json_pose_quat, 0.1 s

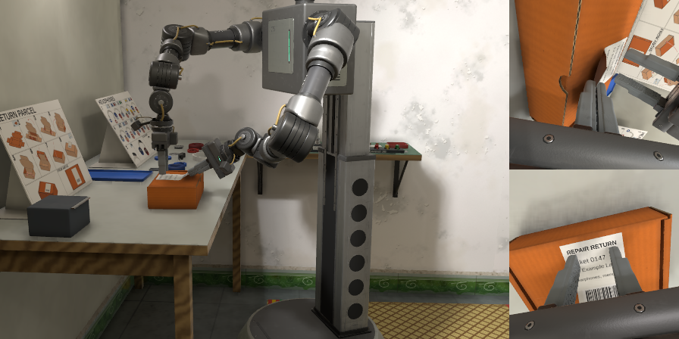R 533 21 93, 0 0 -100, -33 -94 0, 36. L 449 53 85, 73 -48 -49, 47 -16 87, 0. Base. Camera 816 1666 459, -32 -92 -22, -94 33 0
{"right": {"position": [0.533, 0.021, 0.093], "rotation": [0.000, 0.986, -0.168, -0.002], "gripper": 0.036}, "left": {"position": [0.449, 0.053, 0.085], "rotation": [0.460, 0.732, 0.455, 0.212], "gripper": 0.000}, "base": [0.000, 0.000, 0.000]}

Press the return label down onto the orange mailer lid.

{"right": {"position": [0.533, 0.020, 0.076], "rotation": [-0.001, 0.986, -0.168, 0.000]}, "left": {"position": [0.448, 0.053, 0.082], "rotation": [0.459, 0.733, 0.455, 0.212]}}
